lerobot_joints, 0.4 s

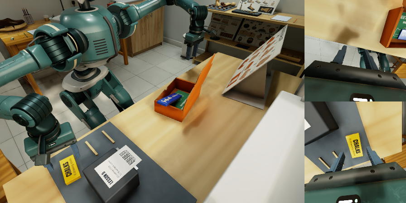R joints 111 102 -106 115 -92 96 -138, 304 -487 872, -1 0 -100, -48 -88 1, 67. L joints 120 49 -118 99 -69 83 -151, 462 247 933, -3 -3 -100, -26 -96 4, 52. Torso joints 297. Base. Camera 678 -609 1339, -36 67 -64, 89 46 -1
{"right_j1.pos": 111.4, "right_j2.pos": 101.9, "right_j3.pos": -106.5, "right_j4.pos": 114.8, "right_j5.pos": -92.1, "right_j6.pos": 96.2, "right_j7.pos": -137.9, "right_grip.pos": 61, "left_j1.pos": 120.0, "left_j2.pos": 48.6, "left_j3.pos": -117.9, "left_j4.pos": 99.3, "left_j5.pos": -68.8, "left_j6.pos": 82.8, "left_j7.pos": -150.8, "left_grip.pos": 47, "t1.pos": 296.6, "forward.pos": 0.0, "left.pos": 0.0, "turn_left.pos": 0.0}

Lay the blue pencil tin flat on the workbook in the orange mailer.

{"right_j1.pos": 111.3, "right_j2.pos": 101.9, "right_j3.pos": -106.6, "right_j4.pos": 114.9, "right_j5.pos": -92.2, "right_j6.pos": 96.0, "right_j7.pos": -137.8, "right_grip.pos": 61, "left_j1.pos": 119.1, "left_j2.pos": 40.0, "left_j3.pos": -117.8, "left_j4.pos": 95.5, "left_j5.pos": -59.3, "left_j6.pos": 78.6, "left_j7.pos": -118.7, "left_grip.pos": 50, "t1.pos": 298.1, "forward.pos": 0.0, "left.pos": -0.1, "turn_left.pos": 0.0}
